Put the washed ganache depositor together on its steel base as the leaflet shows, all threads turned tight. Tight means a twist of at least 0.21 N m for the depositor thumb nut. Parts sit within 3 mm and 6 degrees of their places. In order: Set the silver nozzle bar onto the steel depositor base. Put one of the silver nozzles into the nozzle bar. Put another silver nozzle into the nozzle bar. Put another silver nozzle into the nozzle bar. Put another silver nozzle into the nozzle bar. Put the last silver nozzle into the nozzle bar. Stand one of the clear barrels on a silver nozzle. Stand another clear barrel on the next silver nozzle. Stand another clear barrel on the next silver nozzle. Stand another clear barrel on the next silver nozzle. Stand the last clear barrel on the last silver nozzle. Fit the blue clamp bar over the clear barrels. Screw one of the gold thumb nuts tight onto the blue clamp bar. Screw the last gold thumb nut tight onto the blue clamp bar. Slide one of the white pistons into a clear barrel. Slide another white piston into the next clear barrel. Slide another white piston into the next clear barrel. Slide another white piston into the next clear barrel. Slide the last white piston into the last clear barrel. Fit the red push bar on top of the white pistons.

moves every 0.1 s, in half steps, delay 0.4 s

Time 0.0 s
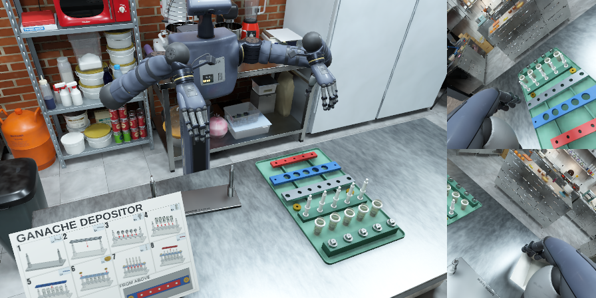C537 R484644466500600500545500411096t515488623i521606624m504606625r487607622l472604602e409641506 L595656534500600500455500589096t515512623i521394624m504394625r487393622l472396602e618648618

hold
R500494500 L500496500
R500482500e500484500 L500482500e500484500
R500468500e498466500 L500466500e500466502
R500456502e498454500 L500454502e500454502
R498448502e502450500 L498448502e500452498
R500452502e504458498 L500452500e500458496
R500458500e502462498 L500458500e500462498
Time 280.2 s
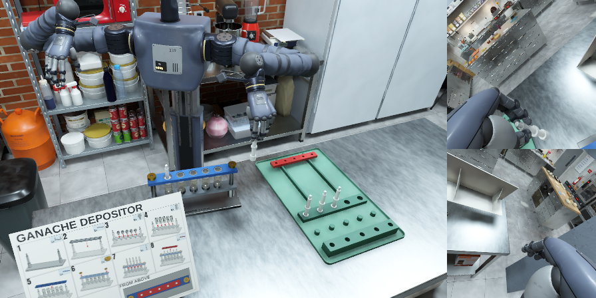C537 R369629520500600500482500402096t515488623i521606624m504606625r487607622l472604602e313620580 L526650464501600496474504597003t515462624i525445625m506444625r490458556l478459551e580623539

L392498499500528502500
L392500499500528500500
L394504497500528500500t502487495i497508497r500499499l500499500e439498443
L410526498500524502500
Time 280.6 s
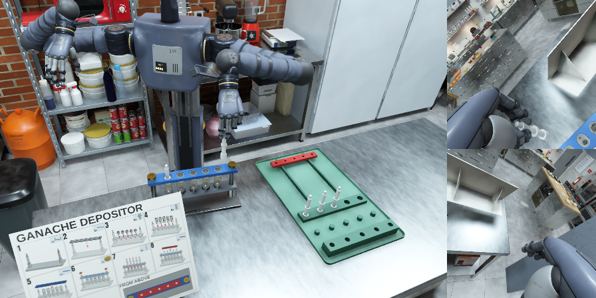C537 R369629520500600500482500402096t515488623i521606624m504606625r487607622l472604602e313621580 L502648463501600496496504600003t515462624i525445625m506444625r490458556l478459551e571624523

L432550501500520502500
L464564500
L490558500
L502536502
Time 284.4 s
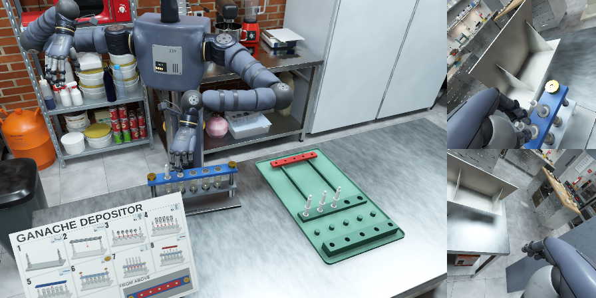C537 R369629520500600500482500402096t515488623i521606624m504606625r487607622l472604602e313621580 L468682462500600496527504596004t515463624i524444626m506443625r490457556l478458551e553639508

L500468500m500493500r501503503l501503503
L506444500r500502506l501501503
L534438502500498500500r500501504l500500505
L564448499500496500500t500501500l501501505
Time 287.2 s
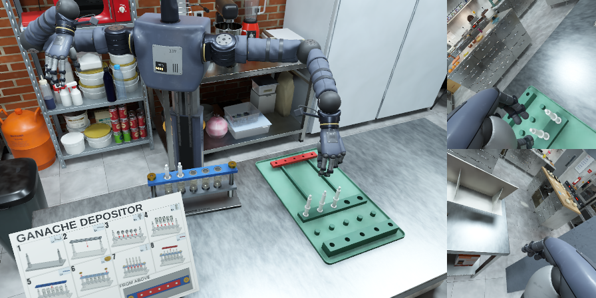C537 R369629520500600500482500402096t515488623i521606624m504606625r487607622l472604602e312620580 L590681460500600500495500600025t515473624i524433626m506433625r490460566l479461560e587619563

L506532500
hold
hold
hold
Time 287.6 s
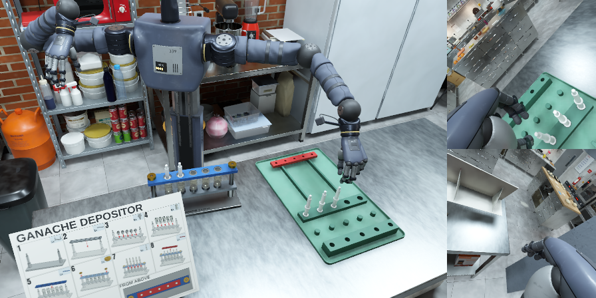C537 R369629520500600500482500402096t515488623i521606624m504606625r487607622l472604602e312620580 L607688459500600500490500599025t515473624i524433626m506433625r490460566l479461560e586621558

L500522504
L500546504
L500554502
L500548500i500502500
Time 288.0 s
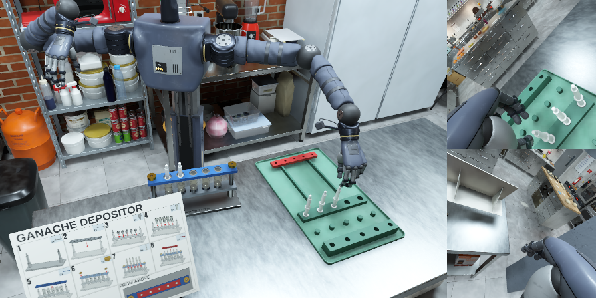C537 R369629520500600500482500402096t515488623i521606624m504606625r487607622l472604602e312620580 L607691459500600500490500599025t515473624i524433626m506433625r490460566l479461560e586622557

L498536500t500496499i500504499m500503499r500500499l500500499
L500522502t500498500i500502500m500502500r500500501l500499500
L500510502t500496499i500503499m500502499r500500499l500500499
Lt501492499i499504499m500503499r500500498l500500498
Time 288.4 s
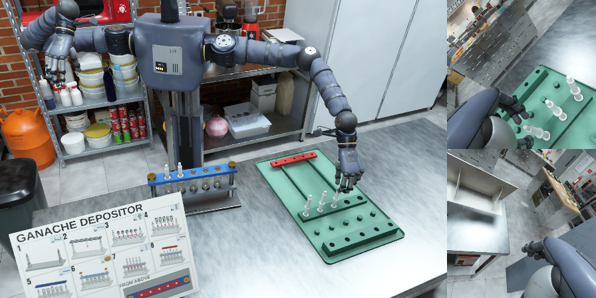C537 R369629520500600500482500402096t515488623i521606624m504606625r487607622l472604602e312620580 L607700460500600500490500599025t515473624i524433626m506433625r490460566l479461560e585623556

Lt500501501i500499500m500499500r500500501l500500501
Lt500501501i500502501m500502501r500500501l500500501
Lt499499501i500503501m500503501
Lt500496500i500505500m500504500
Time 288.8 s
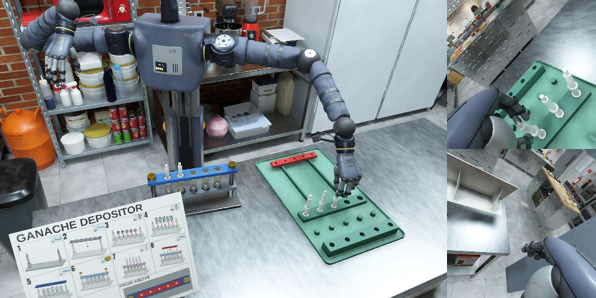C537 R369629520500600500482500402096t515488623i521606624m504606625r487607622l472604602e313620580 L607705460500600500490500599018t515469624i524437625m506436625r490460565l479461559e585625554

Lt500495500i500506500m500505500
Lt500495500i500506500m500505500
Lt500496500i500506500m500505500
Lt500498499i500503499m500501499
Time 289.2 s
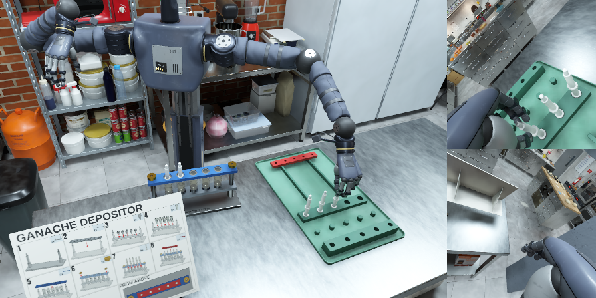C537 R369629520500600500482500402096t515488623i521606624m504606625r487607622l472604602e313620580 L607705460500600500490500599013t515467624i523440626m506439625r490460566l478461559e585625554

Lt501492497i499504498m500503498r500500499l501500499
Lt501486495i498505497m500505497r500500497l501500497
Lt502485495i498506497m500506497
Li498507497m500507497r500500497l501500497
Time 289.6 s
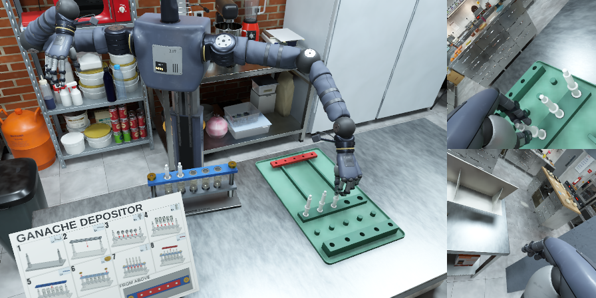C537 R369629520500600500482500402096t515488623i521606624m504606625r487607622l472604602e313620580 L607704460500600500490500599006t515465625i524445626m506443626r490460566l478461559e585624554

Lr500500497
Lr500500497l500500498
Lr500500497l500500498
hold
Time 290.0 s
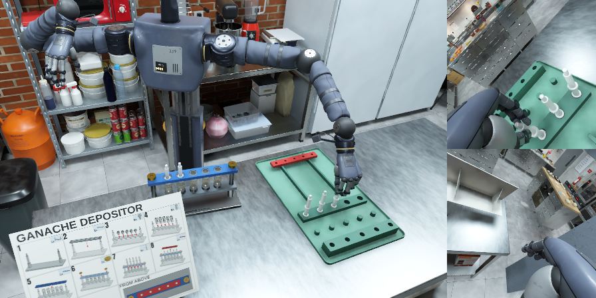C537 R369629520500600500482500402096t515488623i521606624m504606625r487607622l472604602e313620580 L607705460500600500490500599004t515463624i524445625m506443625r490460563l479461557e585624554

L500494500i499507498r500499497l500499498
L500470500
L500438500
L500412502r499499499l500499499
L496396502
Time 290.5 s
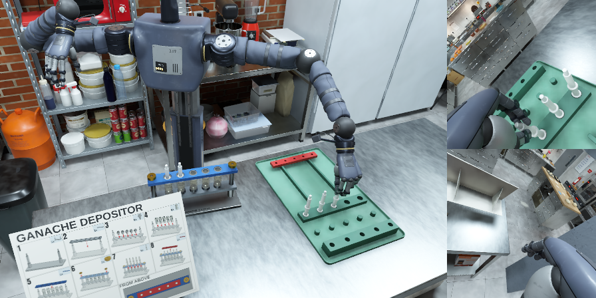C537 R369629520500600500482500402096t515488623i521606624m504606625r487607622l472604602e313620580 L607705460500600500490500599004t515463624i523445625m506443625r490460559l479461554e585625554

L486392501
L472398501r500499499l500499499
L446416501500502500500
L420434504e505500522
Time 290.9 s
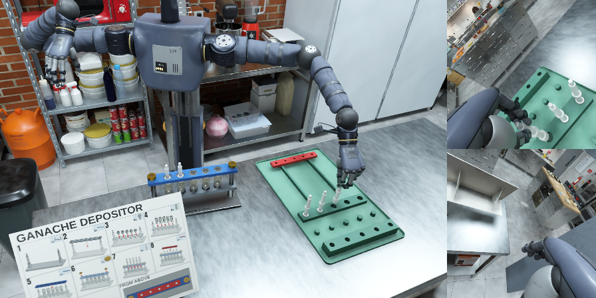C537 R369629520500600500482500402096t515488623i521606624m504606625r487607622l472604602e313620580 L607693460500600500490500599004t515463624i524446626m507443625r490459557l479459552e586622558

L404452505498502502500e501500518
L398462503498502502500
L394472505500504500500
L392470503
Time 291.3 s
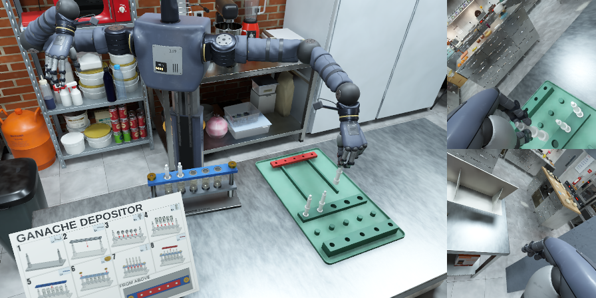C537 R369629520500600500482500402096t515488623i521606624m504606625r487607622l472604602e313620580 L600671460501600500490500600004t515463624i524446626m507443625r490458556l478458551e587618563

L394472505500504502500
L394472505498504502500
L394470505
L394470505500504500500
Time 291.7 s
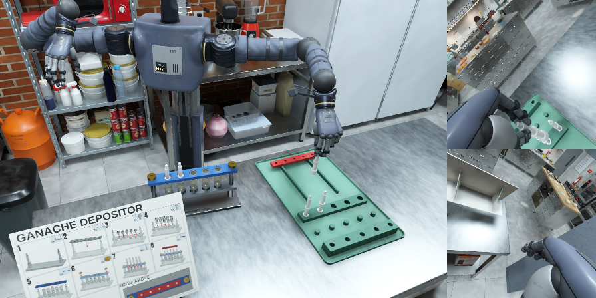C537 R369629520500600500482500402096t515488623i521606624m504606625r487607622l472604602e313620580 L578662461501600498492502600004t515463624i524446626m507443625r490458556l478458551e587618566

L394474503500504500500
L392478503
L392482505500502500500
L392484505500504500500e476512425
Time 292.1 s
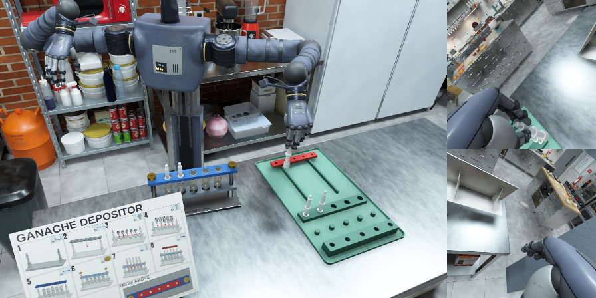C537 R369629520500600500482500402096t515488623i521606624m504606625r487607622l472604602e313620580 L554655462500600497494503600004t515463624i524446626m507443625r490458556l478458551e586619561

L390486505500504500500e468508418
L390490505500504500500e460508414
L390496503
L390498503500504500500
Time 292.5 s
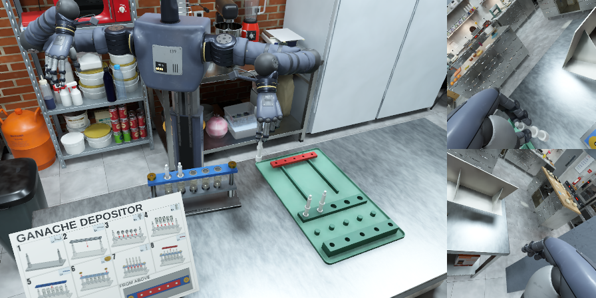C537 R369629520500600500482500402096t515488623i521606624m504606625r487607622l472604602e313620580 L531650463501600496496504600004t515463624i524446626m507443625r490458556l478458551e583623547

L390500503
L394504505500502502500
L408526505500502502500
L430550505500502500500
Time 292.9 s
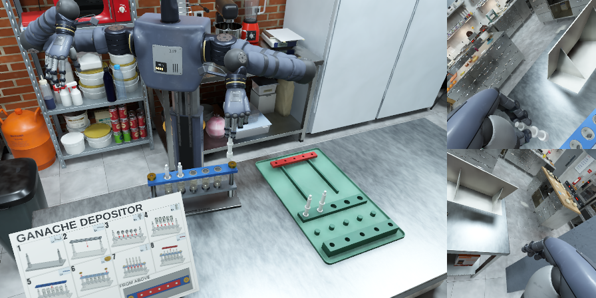C537 R369629520500600500482500402096t515488623i521606624m504606625r487607622l472604602e313620580 L506648464501600496498504600004t515463624i524446626m507443625r490458556l478458551e574625528

L462562502e481522485
L490558500
L504534500
L504512502
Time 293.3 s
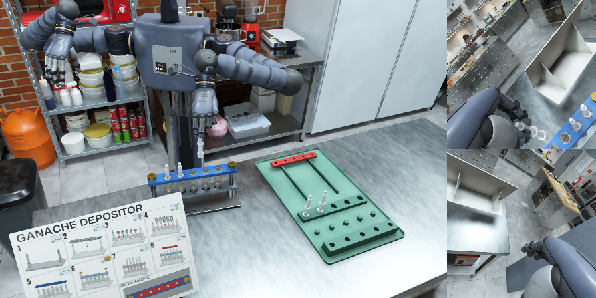C537 R369629520500600500482500402096t515488623i521606624m504606625r487607622l472604602e313620580 L483650465500600496500504600004t515463624i524446626m507443625r490458556l478458551e559628511

hold
hold
hold
hold
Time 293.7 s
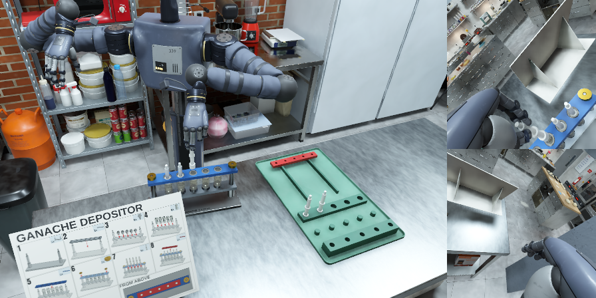C537 R369629520500600500482500402096t515488623i521606624m504606625r487607622l472604602e312620580 L478662465500600496501504600004t515463624i524446626m507443625r490458556l478458551e556632509

L500512500502500500500
L500524500
L500522500502500498500
L500514498
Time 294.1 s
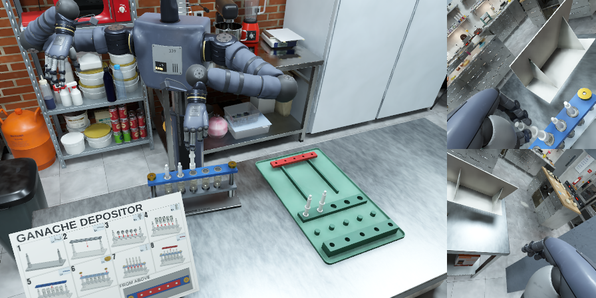C537 R369629520500600500482500402096t515488623i521606624m504606625r487607622l472604602e312620580 L478662465500600496501504600004t515463624i524446626m507443625r490458556l478458551e556632509

L500512500
L500512500
L500508500
L500506500
